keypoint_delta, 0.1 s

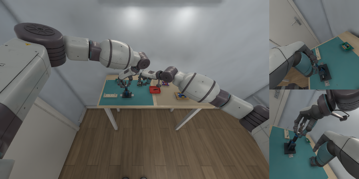R 66 533 551, -26 94 22, -72 -35 60, 11, tips 21 36 153, 23 80 155, 9 54 93. L -72 526 512, -1 100 -1, 99 1 16, 16, tips 21 -37 153, 34 -69 155, 9 -77 155. Base. Head 0 49. Camera 1443, 0 75 66, 100 0 0

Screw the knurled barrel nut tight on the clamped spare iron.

R500500500503501497497498503t500500500i499500500m500500499 L499500500487500494518500505t500493498i499501499m500503499 B500500500
